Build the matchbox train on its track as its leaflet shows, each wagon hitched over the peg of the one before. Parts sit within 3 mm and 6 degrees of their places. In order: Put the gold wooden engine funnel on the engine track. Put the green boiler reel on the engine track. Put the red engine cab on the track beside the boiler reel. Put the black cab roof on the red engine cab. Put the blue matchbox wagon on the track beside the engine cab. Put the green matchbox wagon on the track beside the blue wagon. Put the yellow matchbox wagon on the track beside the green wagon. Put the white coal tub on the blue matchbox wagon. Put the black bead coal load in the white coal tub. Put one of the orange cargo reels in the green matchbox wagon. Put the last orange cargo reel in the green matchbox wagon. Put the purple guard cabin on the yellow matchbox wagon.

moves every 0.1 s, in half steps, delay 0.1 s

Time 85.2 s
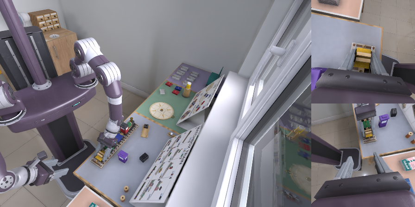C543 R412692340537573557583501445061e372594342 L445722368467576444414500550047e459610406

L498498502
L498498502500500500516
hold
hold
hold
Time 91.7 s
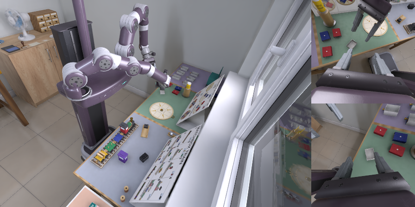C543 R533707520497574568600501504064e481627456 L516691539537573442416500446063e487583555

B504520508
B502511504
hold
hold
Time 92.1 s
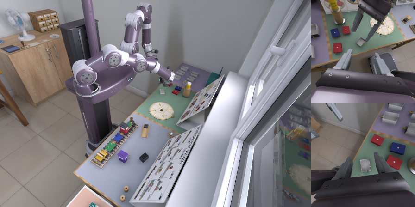C543 R538707530495574568600501506064e488627465 L521691548538573443417500444063e491582564

hold
hold
hold
hold
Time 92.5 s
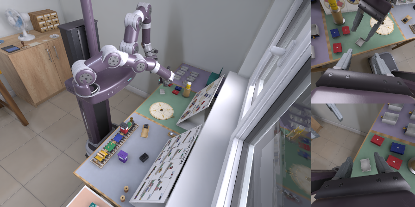C543 R538706530496573568600500506064e488627465 L520691548538573444417500444063e491583564

hold
hold
hold
R497530494
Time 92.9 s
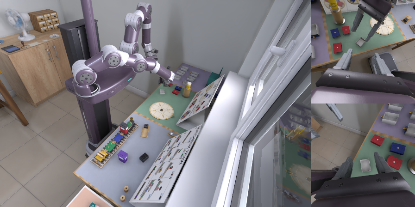C543 R538707530495573568600500506064e488627465 L520691548538573444417500444063e491583564

R495560493
R497558494
R499540496
R498520498
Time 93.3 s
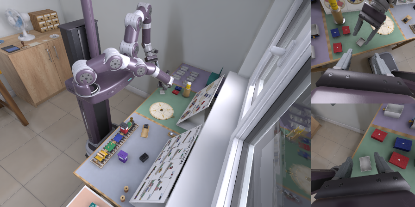C543 R537716529495574568600501507064e488636465 L521691548538573444417500444063e491583564

hold
hold
hold
hold
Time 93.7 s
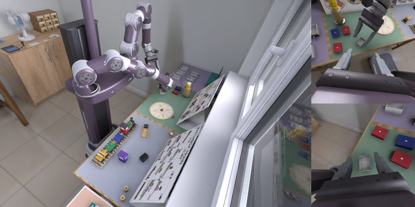C543 R537719529495573568600500506064e488638465 L520691548538573444417500444063e491583564

R500514498500500500491
R500528498500500500485
R498530498
R498524498
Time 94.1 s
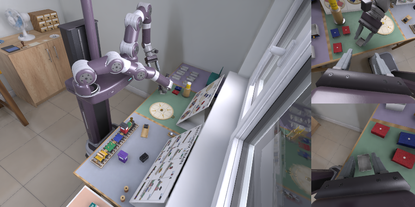C543 R537723529495574568600501506049e488641465 L521691548538573444417500444063e491583564

R498512498
R498502498500500500500
R500498498
R500498498500500500483
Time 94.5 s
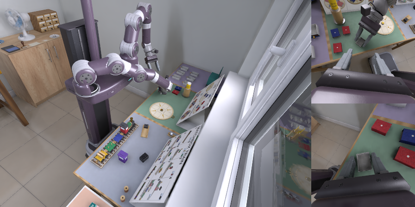C543 R537726529495574568600501507049e488645465 L520691548538573444417500444063e491583564

hold
hold
hold
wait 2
R498494498
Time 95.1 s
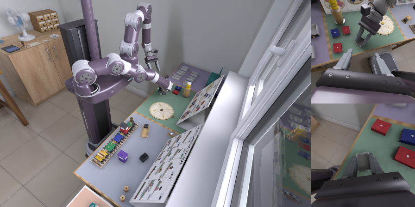C543 R537726529495574568600501506036e488645465 L521691548538573444417500444063e491583564

R498486498
R499464494500502500500
R498440486500506500500
R496424466500512500500
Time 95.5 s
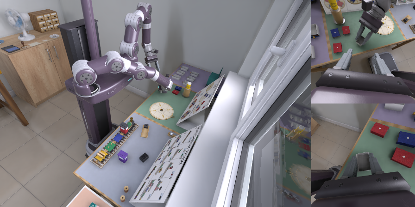C543 R537721528497573568600500505036e488641464 L521691548538573443417500444063e491583564

R494418442500516500500
R491422424500518502500
R491432412498520502500
R490444406498520502500
